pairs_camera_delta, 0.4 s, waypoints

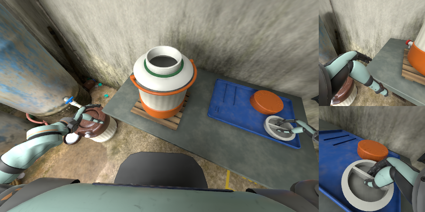R 620 112 550, -44 29 85, 35 -81 46, 16, tips 13 27 105, 18 54 105, 4 56 105. L -286 36 514, 64 10 77, 43 78 -46, 81, tips 13 11 103, 18 -88 104, 3 -90 105. Base. Camera 1340, -1 -50 -87

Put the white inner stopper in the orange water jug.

R: position x=+0 y=+0 z=+0 grip=-13 thumb thumb_x=+0 thumb_y=+5 thumb_z=+0 index index_x=+0 index_y=-8 index_z=+0 middle middle_x=+0 middle_y=-6 middle_z=+1 | L: position x=+0 y=+0 z=+0 thumb thumb_x=+0 thumb_y=-1 thumb_z=-1 index index_x=+0 index_y=-2 index_z=+0 middle middle_x=+0 middle_y=+0 middle_z=+0
